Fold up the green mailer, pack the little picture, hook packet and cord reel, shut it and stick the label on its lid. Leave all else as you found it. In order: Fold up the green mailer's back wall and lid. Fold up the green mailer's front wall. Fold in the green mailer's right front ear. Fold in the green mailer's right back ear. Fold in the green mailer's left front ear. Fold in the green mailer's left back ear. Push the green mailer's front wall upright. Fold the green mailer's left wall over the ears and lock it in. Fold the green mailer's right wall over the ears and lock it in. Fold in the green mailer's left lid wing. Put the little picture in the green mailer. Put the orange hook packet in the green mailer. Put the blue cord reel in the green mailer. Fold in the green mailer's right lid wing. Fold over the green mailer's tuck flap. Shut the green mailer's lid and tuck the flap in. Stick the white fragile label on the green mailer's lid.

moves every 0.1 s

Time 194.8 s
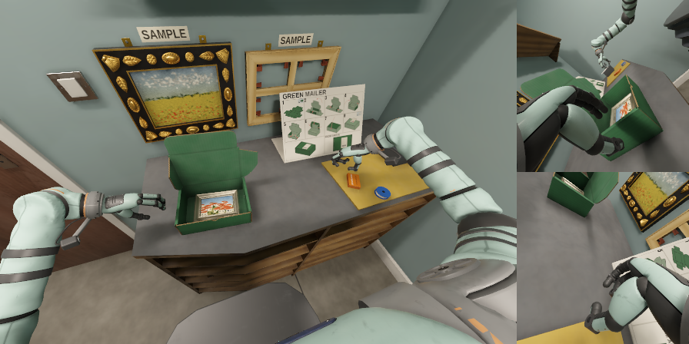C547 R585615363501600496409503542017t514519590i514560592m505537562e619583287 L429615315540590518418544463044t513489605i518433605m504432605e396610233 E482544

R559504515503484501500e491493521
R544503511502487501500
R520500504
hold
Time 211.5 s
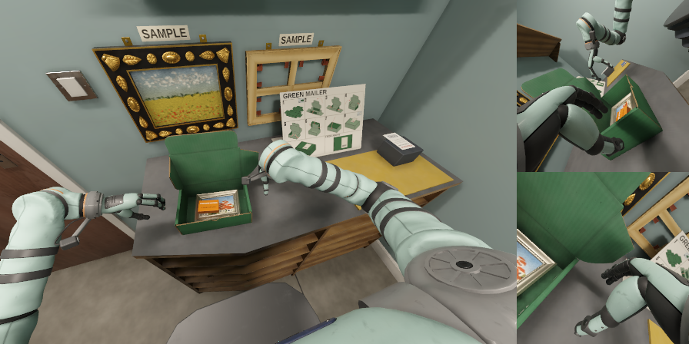C547 R513610341499600498487502599074t513496605i518583606m504582606e582593313 L429615315540590518418544463044t513489605i518433605m504432605e397610233 E482544

R567499507500505499500e558495470
R568501506500505499500e557492464
R568503506500505499500e555490459
R567504505500505499500e549488456
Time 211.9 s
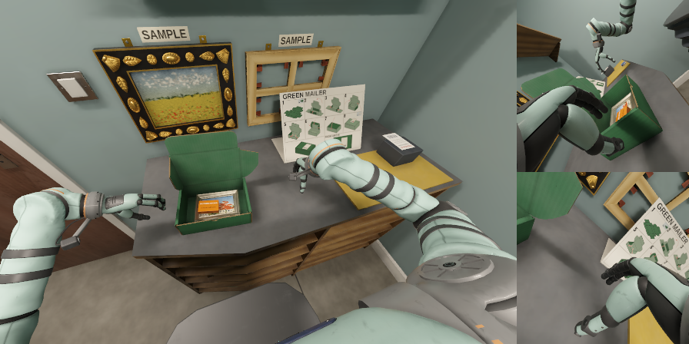C547 R542611344499600498494502600073t513496605i518583605m504582606e607591298 L429615315540590518418544463044t513489605i518433605m504432605e397610233 E482544

R566504505501505499500e543487453
R566504506501505499500e535488453
R566503506501505499500e527491454
R566503505501505499500e519496456
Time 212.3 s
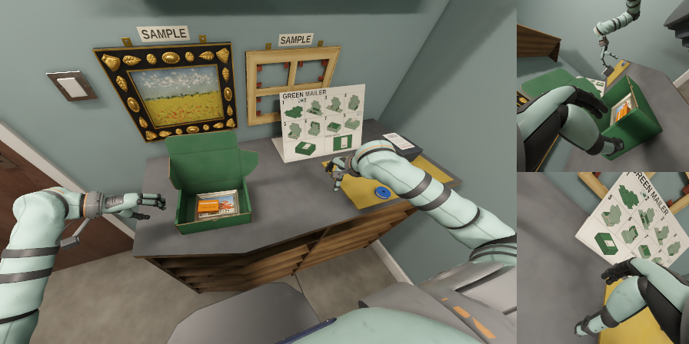C547 R571613347499600499501501600073t513496605i518583605m504582606e623585277 L429615315540590518418544463044t513489605i518433605m504432605e396610233 E482544

R566504505500505499500e513499461
R566504505500505499500e508501467
R567504505501505500500e505502471
R567504505501505500500e502503478
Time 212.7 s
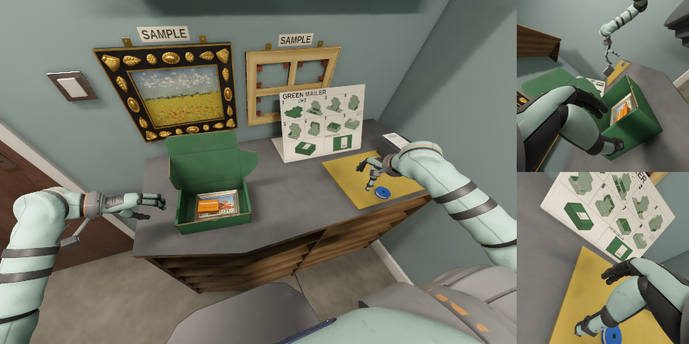C547 R600615350499600499508501600073t513496605i518583605m504582606e627585261 L429615315540590518418544463044t513489605i518433605m504432605e396610233 E482544

R566505505500505499500e500504486
R565505505500505499500
R560504505501505499500
R537503502
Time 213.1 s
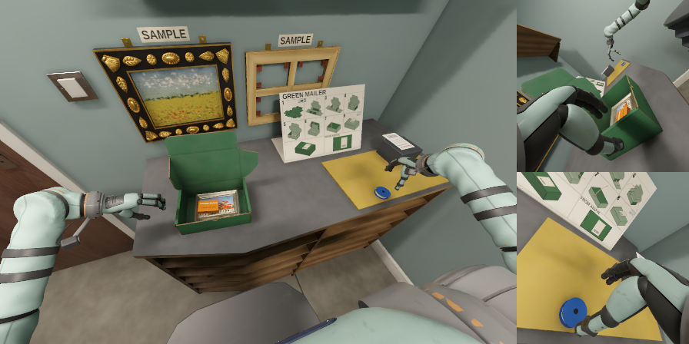C547 R625616353499600500513500599073t513496605i518583605m504582606e628585257 L429615315540590518418544463044t513489605i518433605m504432605e396610234 E482544

R512501500
hold
R498499499500501500500
hold
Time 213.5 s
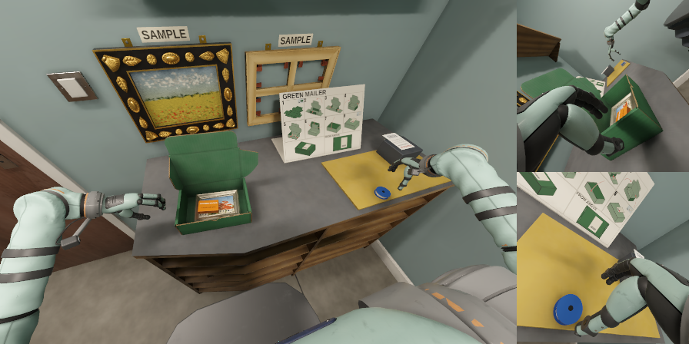C547 R628617353500600500515500599073t513496605i518583605m504582606e628586257 L429615315540590518418544463044t513489605i518433605m504432605e396610233 E482544

hold
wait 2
R498498498
R497498498
hold
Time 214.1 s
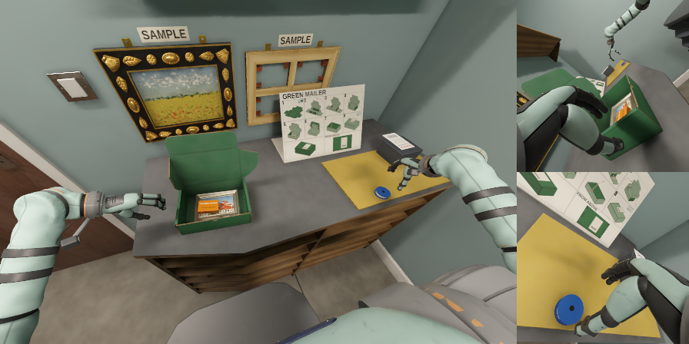C547 R628617353499600500515500599073t513496605i518583605m504582606e627586257 L429615315540590518418544463044t513489605i518433605m504432605e396610233 E482544

hold
hold
R500513499
R500527499
